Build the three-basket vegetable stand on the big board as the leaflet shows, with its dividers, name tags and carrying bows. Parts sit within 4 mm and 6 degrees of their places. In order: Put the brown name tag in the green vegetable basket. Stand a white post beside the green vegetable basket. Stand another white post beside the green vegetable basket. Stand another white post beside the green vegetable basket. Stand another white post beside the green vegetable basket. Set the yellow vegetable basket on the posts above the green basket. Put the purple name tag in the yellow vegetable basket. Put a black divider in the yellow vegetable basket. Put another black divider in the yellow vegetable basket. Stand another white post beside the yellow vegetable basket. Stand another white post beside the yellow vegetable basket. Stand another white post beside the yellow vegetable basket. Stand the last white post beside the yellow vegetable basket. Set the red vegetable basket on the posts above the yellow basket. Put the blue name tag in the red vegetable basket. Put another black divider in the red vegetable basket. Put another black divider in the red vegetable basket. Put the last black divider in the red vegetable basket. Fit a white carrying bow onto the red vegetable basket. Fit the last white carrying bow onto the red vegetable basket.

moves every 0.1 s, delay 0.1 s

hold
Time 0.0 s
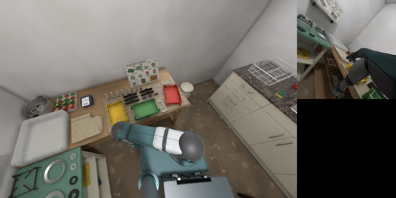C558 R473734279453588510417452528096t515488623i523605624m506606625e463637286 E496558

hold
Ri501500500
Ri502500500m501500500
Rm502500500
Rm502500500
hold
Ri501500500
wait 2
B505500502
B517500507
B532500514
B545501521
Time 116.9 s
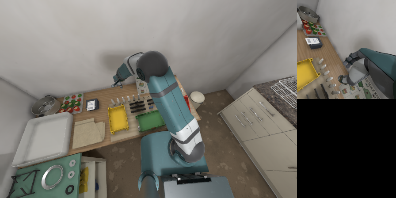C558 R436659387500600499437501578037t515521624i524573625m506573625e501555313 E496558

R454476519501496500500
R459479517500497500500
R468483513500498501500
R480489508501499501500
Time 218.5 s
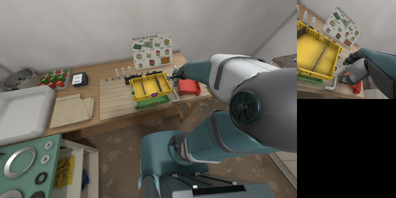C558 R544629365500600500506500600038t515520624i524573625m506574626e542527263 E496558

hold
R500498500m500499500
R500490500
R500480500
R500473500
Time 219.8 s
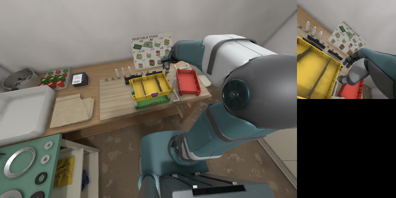C558 R525615382501600499488501599037t515520624i524573625m506573626e541527274 E496558

R458515533501492501500
R458516532501493500500
R458517532501493501500
R458517532501494501500
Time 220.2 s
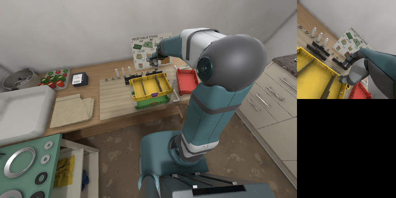C558 R510621394500600499479501598037t515520624i524573625m506573626e537530287 E496558

R459517532501494501500
R459517532501494500500
R459518532501495500500
R460518532501495501500
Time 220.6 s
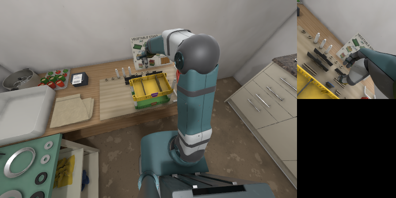C558 R493628408501600499470501595037t515520624i524573625m506573626e530538304 E496558

R460518532501495501500
R461518532501496501500
R461519531501496501500
R461521531501496501500
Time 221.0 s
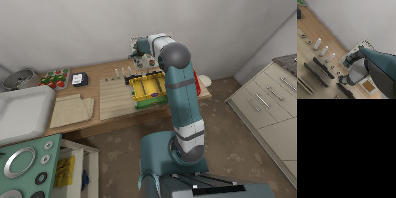C558 R474637424500600499463501593037t515520624i524573625m506573626e519554322 E496558

R462523531501496500500
R465527529501497501500
R469529525501498501500
R478528518501498501500
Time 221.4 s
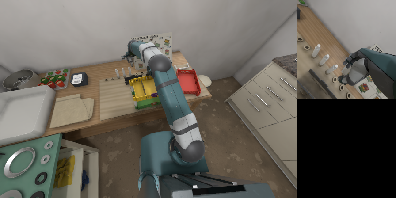C558 R459648436500600499459501591037t515520624i524573625m506573626e510574333 E496558

R487524511
R494514505
hold
hold
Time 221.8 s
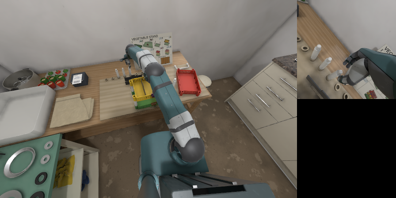C558 R455654439500600500458500591037t515520624i524573625m506573626e508583336 E496558

hold
hold
R500508500t500503500i500499500m500498500
R499516500t501508499i500497500m500496499
R499521500t500503500i500499500m500498500
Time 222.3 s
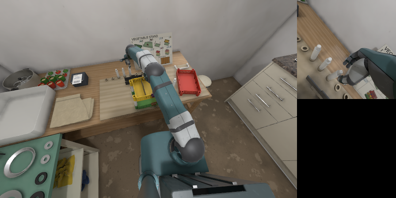C558 R455656439500600500458500591035t515522624i524572625m506572625e507584337 E496558

R500522500t500507499i500496500m500496499
R501522500t500501500i500499500m500499500
R500520500t500498500i500499500
R500511500m500501500
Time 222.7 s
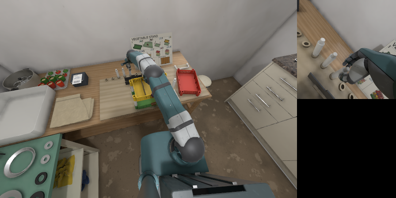C558 R455665439500600500458500591026t515528624i524569625m506568625e507587338 E496558

hold
hold
R500500500
Rt500504500i500495500m500496500
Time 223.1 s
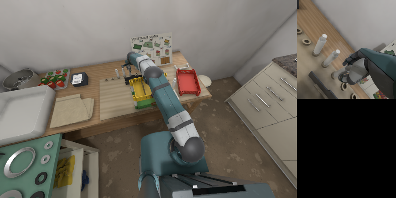C558 R455667439500600500458500591030t515524624i524569625m506569625e507589338 E496558

hold
Rt500504500i500495500m500496500
Rt500504500i500495500m500496500
Ri500495500m500496500
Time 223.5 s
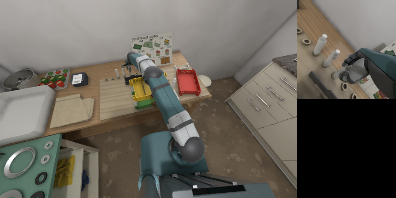C558 R455668439500600500458500591021t515528624i524564625m506565625e507589338 E496558

Rt500503500i500495500m500496500
Rt500499500i500494500m500496500
Rt500503499i500498499m500500499
Rt501509498i499497499m500498499
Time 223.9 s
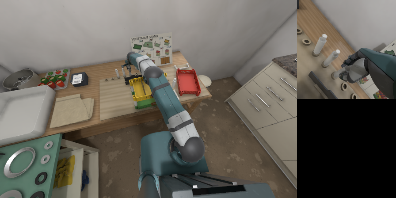C558 R455668439500600500458500591017t515528625i524559626m506561625e507589338 E496558

Rt501516496i499496498m500496498
R500499500t501510498i499497499m500497499
R500492500t501509497i499495498m500495498
R500484500i499494498
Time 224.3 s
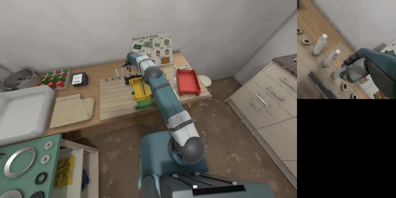C558 R455668439500600500458500591015t515531624i524560626m507562625e507589338 E496558

R501478496
R503473492t501510497
R505467482500499500500
R506462473501498500500t501511497m499495498
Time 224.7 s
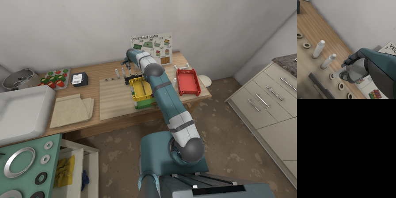C558 R456657436500600500458500591015t516531624i524560625m507562625e508577334 E496558

R508460465t501512497i498494498m499494498
R509462462500499500500t501514497i498493498
R509465460500498500500
R509467458501498500500t501513496
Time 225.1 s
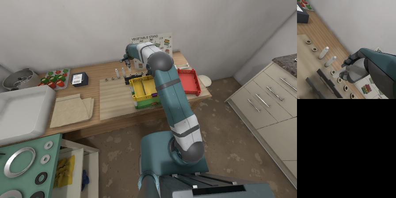C558 R459641422499600502455498589014t516531624i524560626m506561625e513555320 E496558

R510468456501498500500i499492497
R510469456500498500500
R510471455499498500500
R510473455499498500500
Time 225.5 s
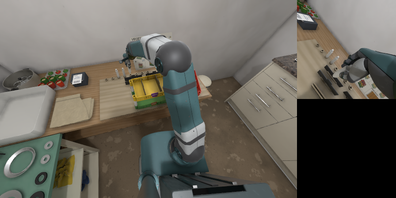C558 R463627403498600504453495588014t515531624i524559625m506561625e520539303 E496558

R510476453499497500500
R511479451499497499500
R511484450498497499500
R511488449498497499500
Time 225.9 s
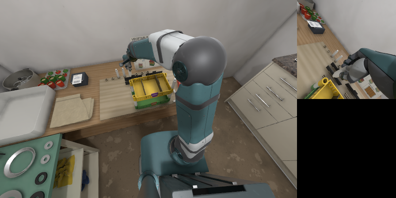C558 R468618385498600504450495586014t515531624i524559625m506561625e527532290 E496558

R511493448498497499500
R511497448498496499500
R511502449498496499500
R510508452497496499500
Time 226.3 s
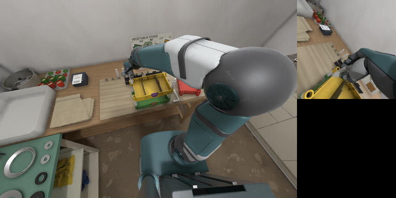C558 R473615360499600503444497583014t515531624i524559625m506561625e539527268 E496558

R507514464497497499500
R503517478498498499500
R500512490
R499504496
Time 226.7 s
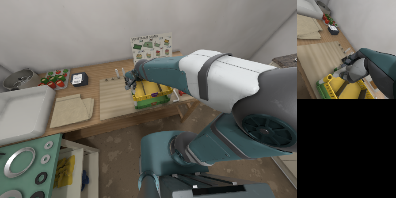C558 R476620348500600500441499581014t515531624i524559625m506561625e542527263 E496558

hold
R500500500
hold
R500500500
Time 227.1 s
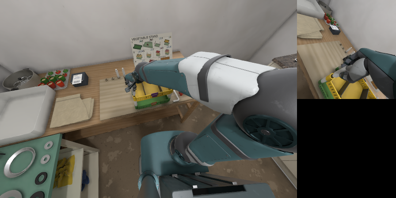C558 R476621347500600500441500581014t515531624i524559625m506561625e542527263 E496558

hold
hold
R500505499500499500500
R499510498
R499511498
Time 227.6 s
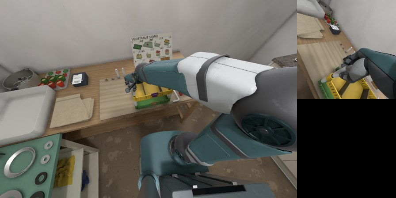C558 R476623346500600500441500580014t515531624i524559625m506561625e542527263 E496558

R500510499
R501511500
R501510500
R500506500
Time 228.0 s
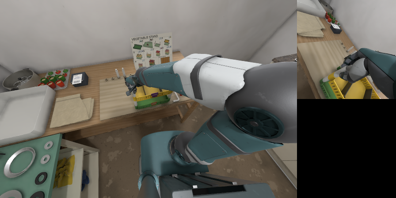C558 R476627346500600500441500580014t515531624i524559625m506561625e541527265 E496558

hold
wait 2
Rt501507498i499496499m500497499
Rt500501500i500499500m500499500
Rt500498500i500502500m500502500
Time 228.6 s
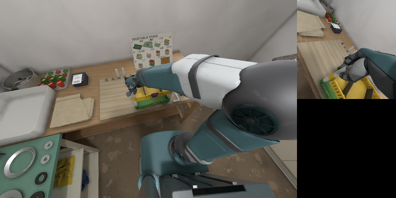C558 R476628346500600500441500580015t515531624i524560625m506561625e540527266 E496558

Rt500496500i500504500m500504500
Rt500490500i501513500m500511500
Ri500512500m500510500
Rt500495500i499508500
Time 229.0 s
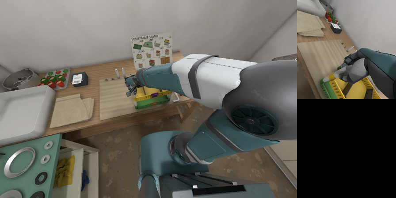C558 R476628346500600500441500580025t515526624i525565626m506567625e540527266 E496558

Rm500502500
hold
hold
R500494500
R500483500
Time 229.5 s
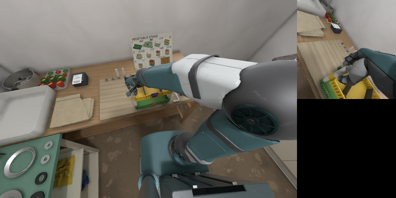C558 R476628346500600500441500580037t515521624i524573626m506573625e540527266 E496558

R501475500
R501473500
R500480500
R500491500
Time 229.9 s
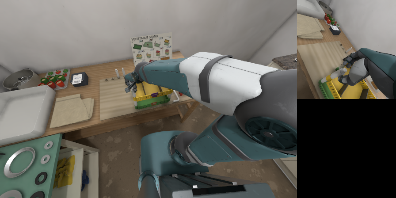C558 R476619346500600500441500580037t515521624i524573626m506573625e543527262 E496558

hold
R500500500
hold
R500498500
R500493500e500493500
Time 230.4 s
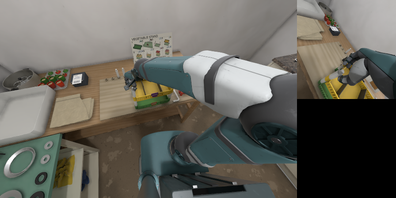C558 R476617346500600500441500580037t515521624i524573626m506573625e544527261 E496558

R500487500e500486500
R500481500e500481500
R500475500e501480498
R500474500e502479498
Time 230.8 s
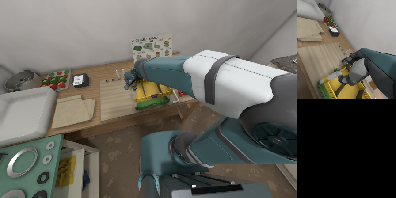C558 R476616346500600500441500580037t515521624i524573626m506573625e544527261 E496558

R501479500e500479499
R501480500e500479500
R500479500e500479500
R500479500e500479500
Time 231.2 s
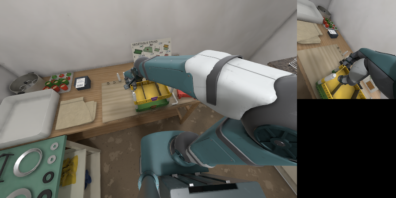C558 R476615346500600500441500580037t515521624i524573626m506573625e544527260 E496558

R500480500e500479500
R500480500e500479500
R500480500e500479500
R500480500e500479500
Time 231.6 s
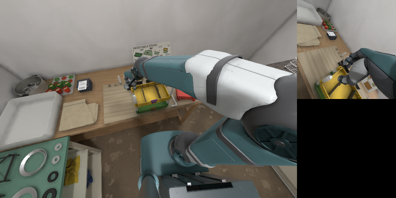C558 R476615346500600500441500580037t515521624i524573626m506573625e544527260 E496558

R500482500e499479501
R500488500e498482502
Re499490502
hold
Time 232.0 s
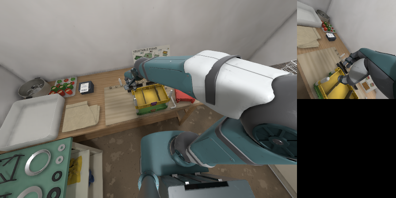C558 R476617346500600500441500580037t515521624i524573626m506573625e544527261 E496558

hold
hold
hold
B502500500
B511500500
